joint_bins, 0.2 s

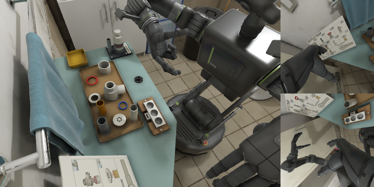R joints 134 61 -95 118 -21 43 -71, 411 -36 1094, -23 93 27, 29 33 -90, 96, tips 15 -12 123, 23 106 124, 6 106 125, -10 40 67, -21 39 60. L joints 142 51 -82 99 91 -97 48, 516 237 1081, 0 0 -100, -100 0 0, 96, tips 15 12 123, 21 -106 124, 4 -106 125, -13 -107 122, -28 -104 102. Torso joints 122. Base. Camera 714 182 1392, -35 -45 -82, -82 57 4

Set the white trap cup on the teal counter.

122 132 123 128 174 88 159 255 128 128 128 128 128 128 128 128 128 128 128 128 128 128 128 127 128 128 129 128 129 128 255 128 128 128 128 128 128 128 128 128 128 128 128 128 128 128 129 128 128 128
